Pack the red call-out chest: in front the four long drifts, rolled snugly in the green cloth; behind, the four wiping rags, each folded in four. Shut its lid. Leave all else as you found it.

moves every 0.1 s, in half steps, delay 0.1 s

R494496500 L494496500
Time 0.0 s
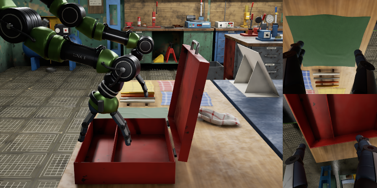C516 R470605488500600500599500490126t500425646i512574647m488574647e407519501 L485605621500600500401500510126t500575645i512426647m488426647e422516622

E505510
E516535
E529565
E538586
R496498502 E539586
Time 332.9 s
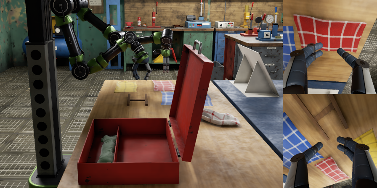C516 R497609726500600500412500547037t500473646i512526647m488527647e408599728 L537611793500600500498500600037t500528645i512474647m488474646e457562808

L492520500
L488538499
L488552499
L488560499
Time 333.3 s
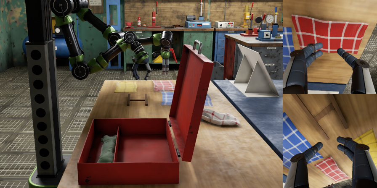C516 R497609726500600500412500547037t500473646i512526647m488527647e408599728 L536615792500600500498500600037t500528645i512474647m488474646e456563808

L488564499
L492564500
L493564502
L496554501
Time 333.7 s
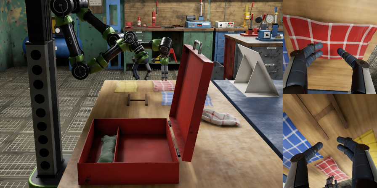C516 R497609726500600500412500547037t500473646i512526647m488527647e408599728 L534625792500600500498500600037t500528645i512474647m488474646e455564808

L496542501
L498524501
hold
hold
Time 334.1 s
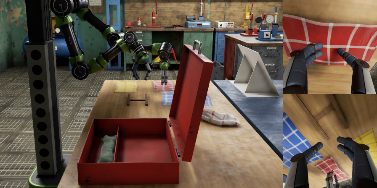C516 R498609726500600500412500547037t500473646i512526647m488527647e408599728 L534632792500600500498500600037t500528645i512474647m488474646e456563808

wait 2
L498500501
L498504501
L498506501
L498508501
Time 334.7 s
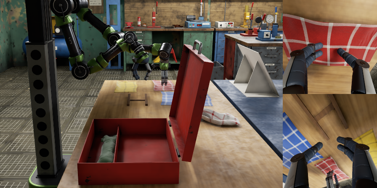C516 R497609726500600500412500547037t500473646i512526647m488527647e408599728 L534633792500600500498500600037t500528645i512474647m488474646e456563808

L498510501
L498510501
L498510501
hold
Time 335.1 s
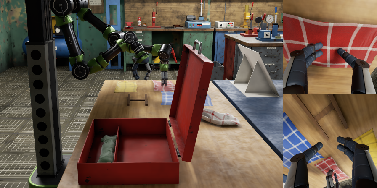C516 R497609726500600500412500547037t500473646i512526647m488527647e408599728 L534634792500600500498500600037t500528645i512474647m488474646e456562807

hold
R499500502
Li500499500
L495508503
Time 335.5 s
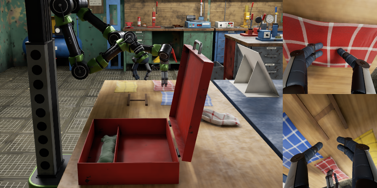C516 R497609726500600500412500547037t500473646i512526647m488527647e408599728 L534635792500600500498500600037t500528645i512474646m488474646e457562807

Lm500499501
hold
Lt500495500i500504500m500504500
hold
Lm500505500
Lt500496500i500504500m500504500
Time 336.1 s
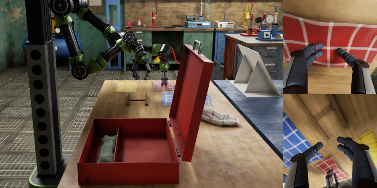C516 R497609726500600500412500547037t500473646i512526647m488527647e408599728 L534635792500600500498500600033t500525645i512476646m488476646e456562807

Lt500496500i500504500m500504500
Lt500496500m500504500
Lt500496500i500504500m500504500
Lt500496500i500504500m500504500
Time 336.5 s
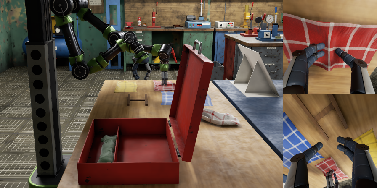C516 R497609726500600500412500547037t500473646i512526647m488527647e408599728 L534635792500600500498500600026t500522645i512479646m488479646e456562807

Lt500496500m500504500
Lt500496500i500504500m500504500
Lt500496500i500504500m500504500
Lt500501500i500504500m500504500
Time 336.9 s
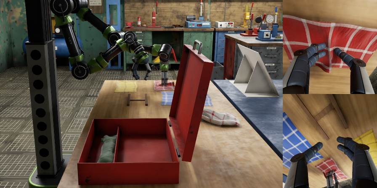C516 R497609726500600500412500547037t500473646i512526647m488527647e408599728 L534635792500600500498500600020t500519645i512482646m488483646e456562807

Li500504500m500504500
Li500504500m500504500
L495508503i500504500m500504500
Li500504501m500504501
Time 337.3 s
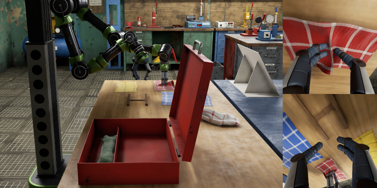C516 R497609726500600500412500547037t500473646i512526647m488527647e408599728 L534635792500600500498500600016t500519645i512486646m488488646e456562807

Li500504501m500504501
Li500505500m500504500
Li500505500m500505500
Li500505500m500505500
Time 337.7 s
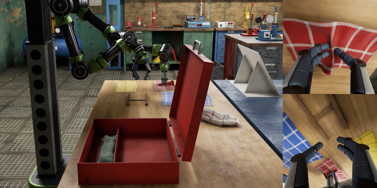C516 R497609726500600500412500547037t500473646i512526647m488527647e408599728 L534635792500600500498500600012t500520645i512490647m488492647e457562807

Li500505500m500505500
Lt500501501i500505500m500505500
Li500505500m500505500
Li500505500
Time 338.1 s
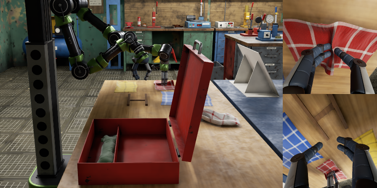C516 R497609726500600500412500547037t500473646i512526647m488527647e408599728 L534634792500600500498500600007t500520645i512495647m488497647e457562807

Lt500498500i500502499m500502499
Lt500491498i500506497m500506497
Lt500486495i500510495m500510495
Lt500485494i500511494m500511494
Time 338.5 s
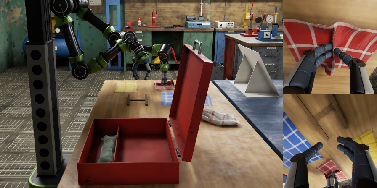C516 R497609726500600500412500547037t500473646i512526647m488527647e408599728 L535635792500600500497500600001t500517644i512498646m488500646e457562807

Li500510495
hold
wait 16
L495500503
L495490503
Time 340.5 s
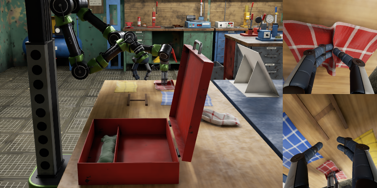C516 R497609726500600500412500547037t500473646i512526647m488527647e408599728 L535635792500600500498500600000t500516644i512500645m488501645e457562807

L495476503
L495460503
L498450501
L498446501
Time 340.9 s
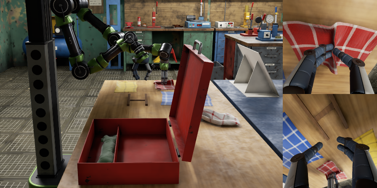C516 R498609726500600500412500547037t500473646i512526647m488527647e408599728 L534632792500600500498500600000t500516644i512501645m488501645e455563808

L497448503
L499448504
L498448506
L500446506
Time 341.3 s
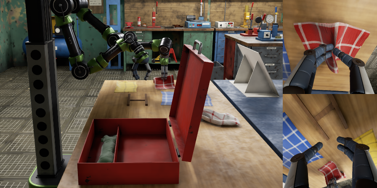C516 R497609726500600500412500547037t500473646i512526647m488527647e408599728 L534624792500600500498500600000t500516644i512501645m488501645e455565808

L500446508
L499448510500502500500
L499450510500506500500
L499450512500510500500
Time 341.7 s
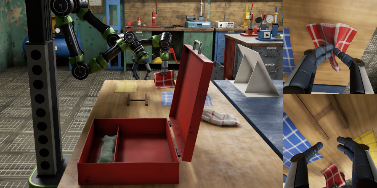C516 R497609726500600500412500547037t500473646i512526647m488527647e408599728 L535615793500600500498500600000t500516644i512501645m488501645e455564809

L498450514500512500500
L497450518500514500500
L499452520500514500500
L498452522500512500500
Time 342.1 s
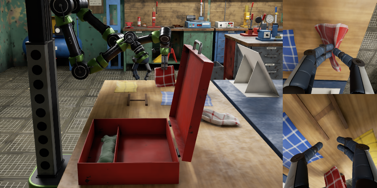C516 R497609726500600500412500547037t500473646i512526647m488527647e408599728 L535608795500600500504500600000t500516644i512501645m488501645e455565809

L499460520500510500500
L500468516500508500500
L499480510500506500500
hold
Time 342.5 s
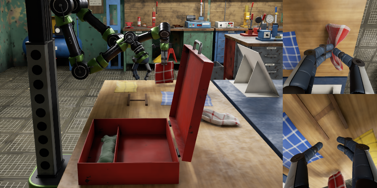C516 R497609726500600500412500547037t500473646i512526647m488527647e408599728 L535601798500600500510500599000t500516644i512501645m488501645e455566811

hold
hold
hold
hold
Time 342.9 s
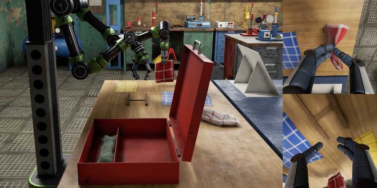C516 R497609726500600500412500547037t500473646i512526647m488527647e408599728 L535600799500600500512500599000t500516644i512501645m488501645e455566811

hold
hold
hold
hold
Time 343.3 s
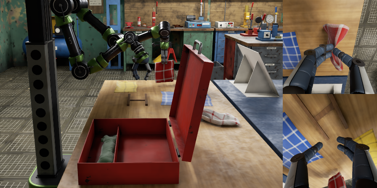C516 R497609726500600500412500547037t500473646i512526647m488527647e408599728 L535600799500600500512500599000t500516644i512501645m488501645e455566811

hold
hold
hold
hold
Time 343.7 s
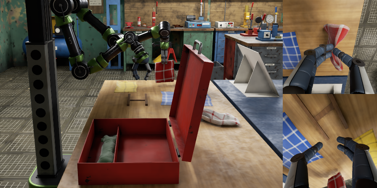C516 R497609726500600500412500547037t500473646i512526647m488527647e408599728 L535600799500600500512500599000t500516644i512501645m488501645e455566811

hold
hold
hold
hold
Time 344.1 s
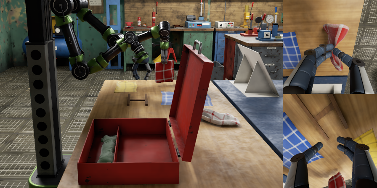C516 R497609726500600500412500547037t500473646i512526647m488527647e408599728 L535600799500600500512500599000t500516644i512501645m488501645e455566811

hold
hold
R498498501
R498494501 L498494501
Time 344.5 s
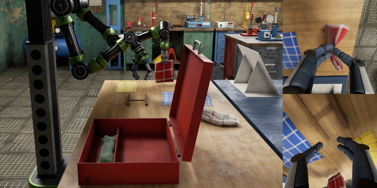C516 R497609726500600500412500547037t500473646i512526647m488527647e408599728 L535600799500600500512500599000t500516644i512501645m488501645e455566811

R498484501e506484500 L498484501e502484501
R498468501e504470499 L498468501e502468501
R498452501e506454500 L498452501e502452501
R498440501e508446500 L496440501e502444499
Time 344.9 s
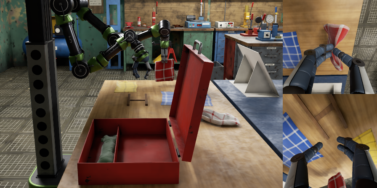C516 R497606726500600500412500547037t500473646i512526647m488527647e408597728 L535597799500600500512500599000t500516644i512501645m488501645e455564811

R498434501e510442501 L496434501e504440499
R498436501e508442500 L498436501e504440499
R498440501e506444500 L498440501e504440499
R498444501e506444500 L498442501e502442501
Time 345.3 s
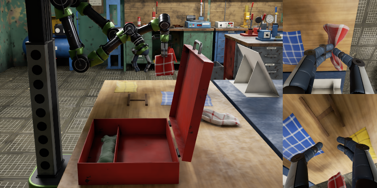C516 R497596726500600500412500547037t500473646i512526647m488527647e409588728 L535587799500600500512500599000t500516644i512501645m488501645e455556811

R498442501e506444500 L498442501e502442501
R498446501e504444499 L498444501e502442501
R498444501500500500500e504444499 L498444501e502442501
R498446501e504444499 L498446501e502442501
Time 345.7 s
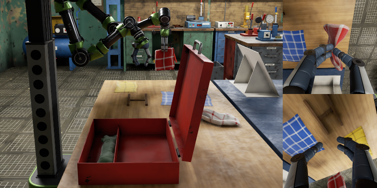C516 R497587726500600500412500547037t500473646i512526647m488527647e409580728 L535578799500600500512500599000t500516644i512501645m488501645e455547811

R498446499e504444499 L498446501e502442501
R498444499e504444499 L498444501e502442501
R498444499e504444499 L498444501e502442501
R498444501e504444501 L498444501e502442501
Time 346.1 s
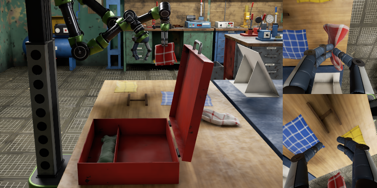C516 R497579726500600500412500547037t500473646i512526647m488527647e409571728 L535569799500600500512500599000t500516644i512501645m488501645e455538811

R498444501e504444501 L498444501e502442501
R498448501e502444501 L498448501e502444501
R498460501e496448499 L498458501e500448500
R498474501e496464499 L496474501e500464500
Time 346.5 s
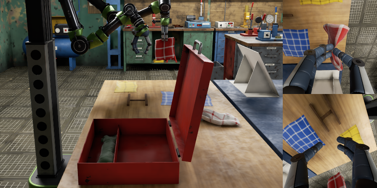C516 R497570726500600500412500547037t500473646i512526647m488527647e409562728 L535561799500600500512500599000t500516644i512501645m488501645e455529811

hold
hold
hold
hold
hold
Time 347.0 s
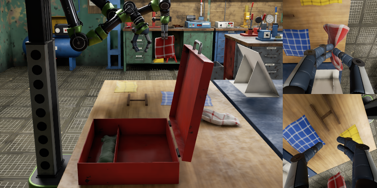C516 R497568726500600500412500547037t500473646i512526647m488527647e408558728 L535559799500600500512500599000t500516644i512501645m488501645e455525811

L497496503
R498498501
hold
L498498501
R495504511500504500500 L492500512
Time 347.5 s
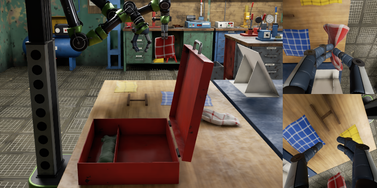C516 R497568726500600500412500547037t500473646i512526647m488527647e408558728 L535559799500600500512500599000t500516644i512501645m488501645e455525811

R491514526500508500500 L486504529
R482528551500516500500 L474510555
R473544574500522500500 L463514579500502500500
R468554587500528500500 L455516595
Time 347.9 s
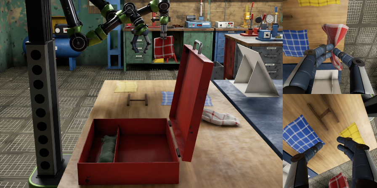C516 R496571731500600500415500552037t500473646i512526647m488527647e407558729 L533560804500600500512500599000t500516644i512501645m488501645e453528813

R466560592500532500500 L449516600
R466562592500532500500 L447518600
R467562588500534500500 L447518593
R466562584500532500500 L447518587
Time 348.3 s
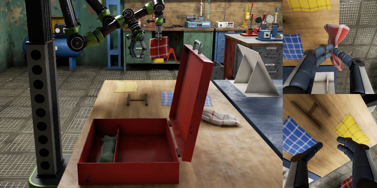C516 R491581745500600500425500566037t500473646i512526647m488527647e403559731 L525563820500600500512500599000t500516644i512501645m488501645e446537821

R467564580500532500500 L446518583
R466564578502532501500 L445518578502502501500
R467564574502534501500 L445518572
R468564572502536501500 L444516567
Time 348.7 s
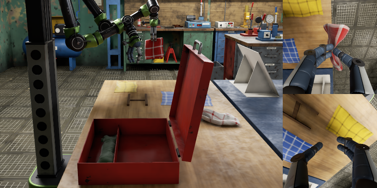C516 R486591758500600500438500578037t500473646i512526647m488527647e401559734 L517566833500600500513500599000t500516644i512501645m488501645e438544828

R467564568500538500500 L443516563
R468566564500540500500 L442516559
R466566561500542500500 L443516557
R467566559500542500500 L442514552
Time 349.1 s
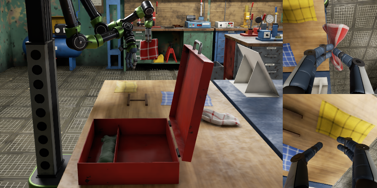C516 R481602769500600500456500590037t500473646i512526647m488527647e402558737 L508569843500600500513500599000t500516644i512501645m488501645e429549832

R467566557500542500500 L442514550
R468566555500542500500 L442514546
R469568552500542500500 L441514542
R471560544502538501500 L447512535
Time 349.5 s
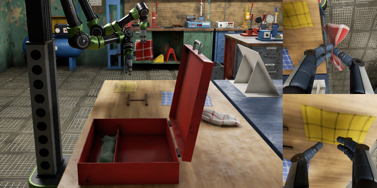C516 R476613779500600499478500598037t500473646i512526647m488527647e405557741 L499571852500600500513500599000t500516644i512501645m488501645e421553836

R476550535502532501500 L453510526
R481534522502522501500 L469506516
hold
hold
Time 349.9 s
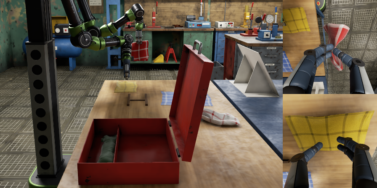C516 R473621785499600500495500600037t500473646i512526647m488527647e408556745 L493573856500600500513500599000t500516644i512501645m488501645e414556837

R498500499501502498500
hold
hold
R498498499500500500500
